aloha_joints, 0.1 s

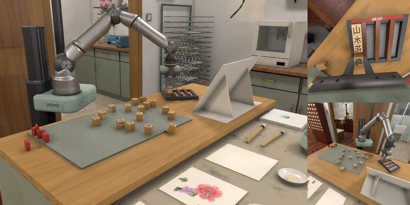R joints -39 43 -32 87 26 57 69, 593 180 74, 0 0 -100, 94 35 0, 27. Torso joints 511. Base. Camera 835 -1341 468, -21 93 -30, 98 22 1
[-0.687, 0.758, -0.565, 1.522, 0.456, 0.996, 1.204, 0.24, 0.511, 0.000, 0.000, 0.000]

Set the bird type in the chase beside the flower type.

[-0.688, 0.761, -0.563, 1.521, 0.457, 0.994, 1.205, 0.00, 0.511, 0.000, 0.000, 0.000]
